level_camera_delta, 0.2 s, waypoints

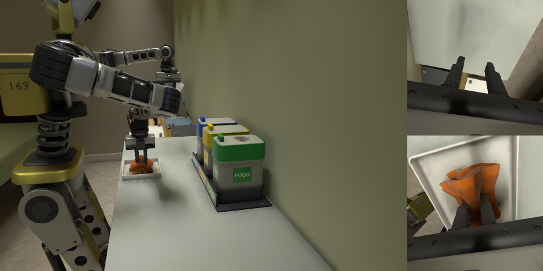R -246 429 1084, 0 100 1, 98 0 21, 18. L -165 205 1378, 0 100 1, -98 0 -21, 38. Base. Camera 457, 0 27 96, 100 0 0

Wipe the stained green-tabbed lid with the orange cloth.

R501506498499500500493 L501500500500500500500 B500500500
